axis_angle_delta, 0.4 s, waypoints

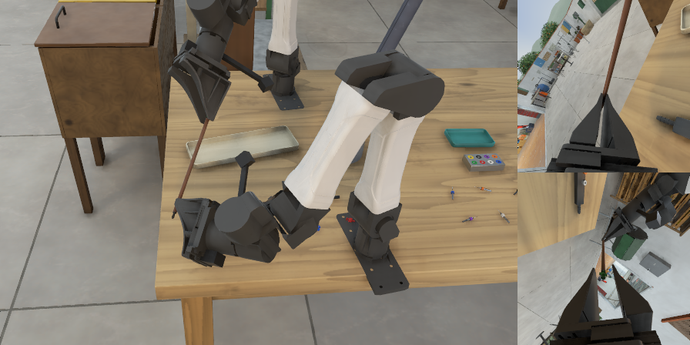R 335 85 199, 45 74 -50, -35 66 66, 28. L 408 218 113, 71 -64 -30, -54 -23 -81, 6. Camera 452 842 708, -21 -73 -64, -97 25 4

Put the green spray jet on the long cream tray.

right position: 0.0 -0.2 0.2; rotation: 0.44 0.74 -0.50 23.6
left position: 0.0 0.0 0.0; gripper: 0.0
